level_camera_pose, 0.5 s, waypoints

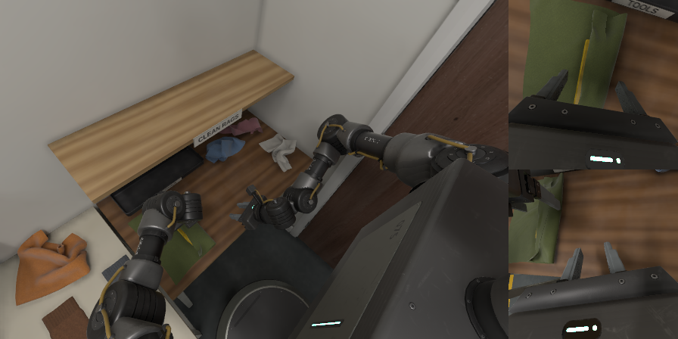R 41 794 361, -58 75 33, 50 0 86, 40. L -153 824 334, -26 94 23, 68 0 74, 88. Camera 868, 11 82 56, 99 -13 0
R510699340442575533550500586040 L462706334474594523568500574088

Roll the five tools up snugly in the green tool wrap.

R510699340442575534550500586040 L462707334474594523568500574088
